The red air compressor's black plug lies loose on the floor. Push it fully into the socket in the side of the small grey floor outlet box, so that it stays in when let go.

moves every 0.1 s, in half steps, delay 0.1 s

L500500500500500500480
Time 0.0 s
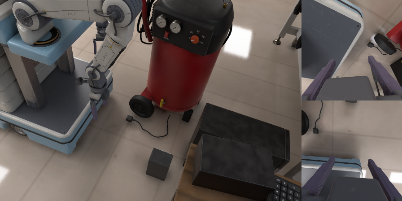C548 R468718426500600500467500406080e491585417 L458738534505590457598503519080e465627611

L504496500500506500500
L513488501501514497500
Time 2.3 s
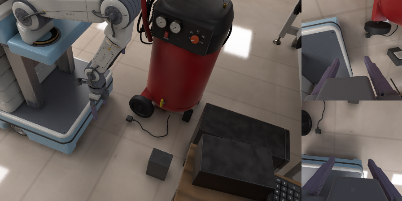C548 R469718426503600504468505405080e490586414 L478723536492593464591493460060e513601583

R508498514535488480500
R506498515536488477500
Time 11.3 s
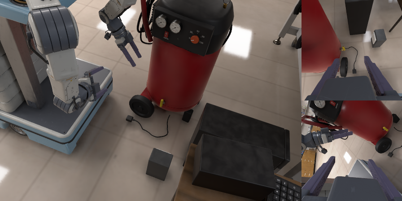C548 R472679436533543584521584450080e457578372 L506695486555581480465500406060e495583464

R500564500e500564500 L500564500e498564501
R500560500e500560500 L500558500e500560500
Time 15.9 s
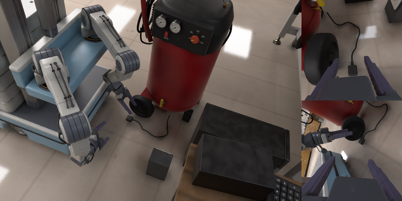C548 R472772436533543584521584450080e457672372 L506788486555581480465500406060e495677464

R500550500e500552500 L500550500e500552500
R500560500e500562500 L500560500e500560500
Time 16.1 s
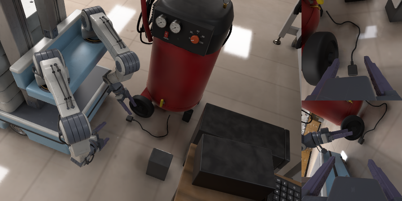C548 R472775436533543584521584450080e457677372 L506792486555581480465500406060e495681464

R500564500e500566500 L500564500e498566501
R501558502e500558500 L500558500e500558500
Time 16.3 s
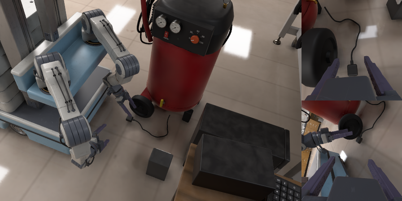C548 R472779436533543584521584450080e457679372 L506796486555581480465500406060e495684464

R500542500e500542500 L500542500e500544500
hold
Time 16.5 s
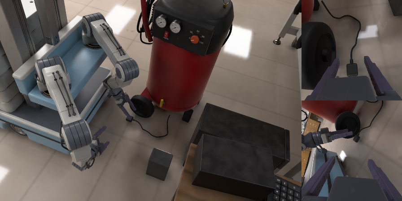C548 R472784436533542584521584450080e457685372 L506801486555581480465500406060e495689464

hold
hold
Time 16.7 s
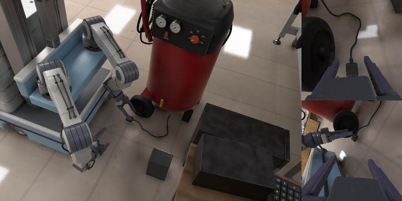C548 R472787436533542584521584450080e457687372 L506804486555581480465500406060e495692464

hold
hold
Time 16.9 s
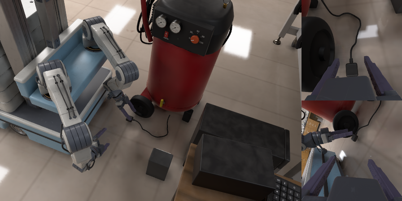C548 R472787436533543584521584450080e457687372 L506804486555581480465500406060e495692464

hold
L497518503
L493536505
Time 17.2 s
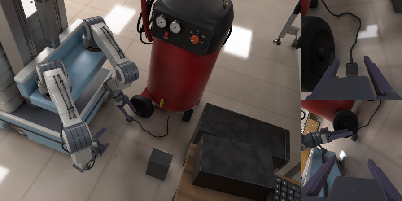C548 R472787436533543584521584450080e457687372 L506804486555581480465500406060e495692464

L490554508497498499500
L490558508
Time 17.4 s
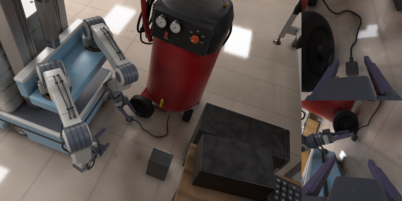C548 R472787436533543584521584450080e457687372 L505808487555581480465500406060e494697464

L490552506
L491540506
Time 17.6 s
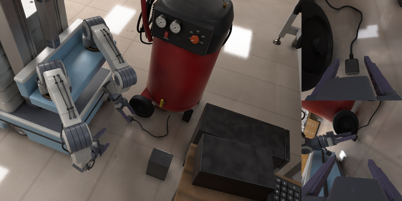C548 R472787436533543584521584450080e457687372 L504813488555581480466499406060e493703464

L494524502
hold
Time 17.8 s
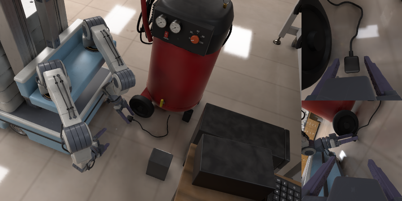C548 R472787436533543584521584450080e457687372 L503816488555581479466499406060e492704464

hold
hold
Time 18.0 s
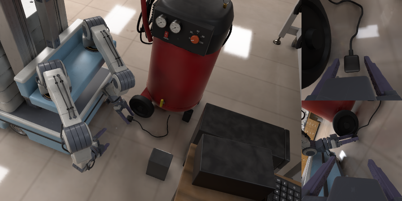C548 R472787436533543584521584450080e457687372 L503816488555581479466499406060e491706464

L500500500500500500460
L500500500500500500460
L500500500500500500460
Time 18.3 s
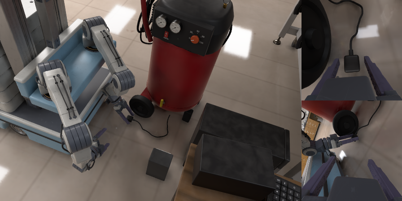C548 R472787436533543584521584450080e457687372 L503816488555581479466499406048e491706464

L500500500500500500490
L500500500500500500490
L500500500500500500490
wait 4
L502494499502494506500
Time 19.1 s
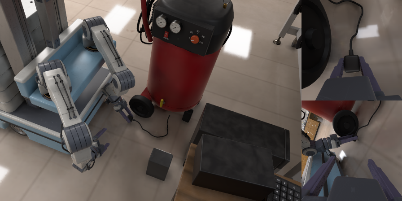C548 R472787436533543584521584450080e457687372 L503816488555581479466499406035e491706464

L502488499502486510500
L507480495503478518500
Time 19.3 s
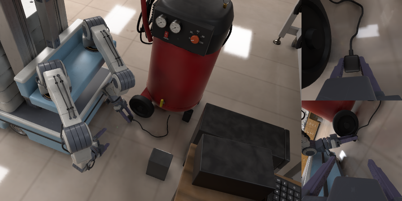C548 R472787436533543584521584450080e457687372 L503816488554582481467499405035e491705464

L509478490502472523500
L516478481501466525500
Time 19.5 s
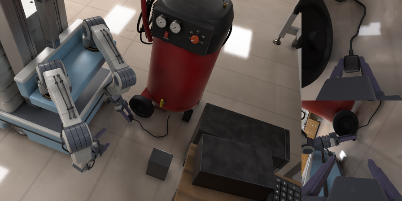C548 R472787436533543584521584450080e457687372 L504814487550585486476498403035e494697464

L520480475502464527500
L528484467500462528500
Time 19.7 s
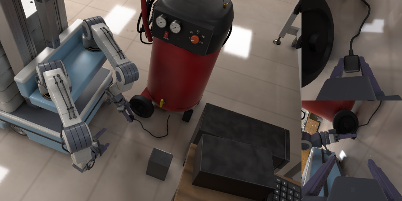C548 R472787436533542584521584450080e457687372 L506812486545589492487497401035e496690464

L531486460499462530500
L537488453496462529500
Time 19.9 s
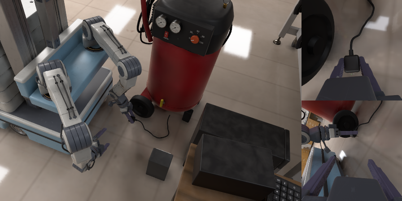C548 R472787436533542584521584450080e457687372 L507811483539592495495497400035e497686465

L542490447495464530500
L546492443493464531500
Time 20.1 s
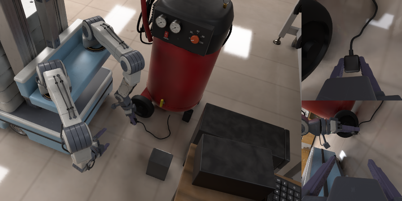C548 R472787436533542584521584450080e457687372 L511810479532595498507496400035e500680467

L548492440493464531500
L548492440490466530500
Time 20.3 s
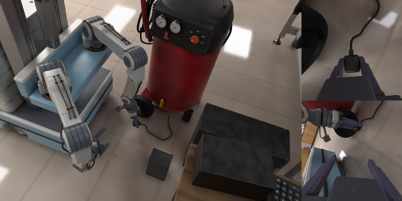C548 R472787436533543584521584450080e457687372 L515810473521598500521495402035e504674471

L547492439488466530500
L546492441486468529500
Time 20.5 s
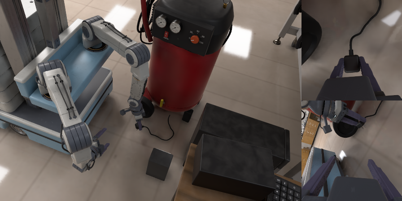C548 R472787436533543584521584450080e457687372 L518809470515599499528495404035e505673473

L547492439484468530500
L545490439481468529500
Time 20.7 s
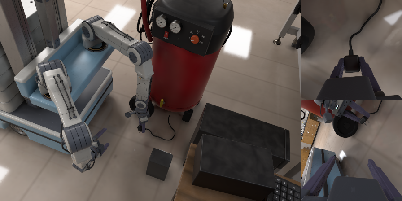C548 R472787436533543584521584450080e457687372 L521809465506600496538494408035e508672475

L545490439479468530500
L543490440477470528500
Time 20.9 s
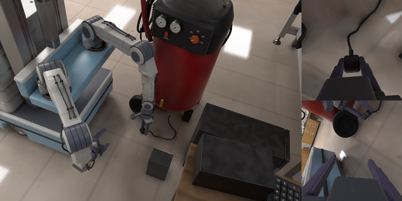C548 R472787436533543584521584450080e457687372 L526807459496599490550493414035e512674479

L543492440475470529500
L542492443474470527500
